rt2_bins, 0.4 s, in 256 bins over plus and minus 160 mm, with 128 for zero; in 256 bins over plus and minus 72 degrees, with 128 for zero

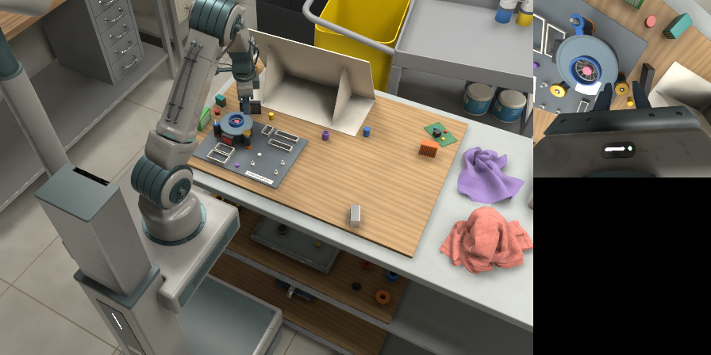R 536 64 92, 0 0 -100, 83 55 0, 36. Base. Camera -474 -606 1180, 55 33 -77, 48 -88 -3

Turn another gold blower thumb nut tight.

0 128 128 128 128 128 212 171 128 128 128
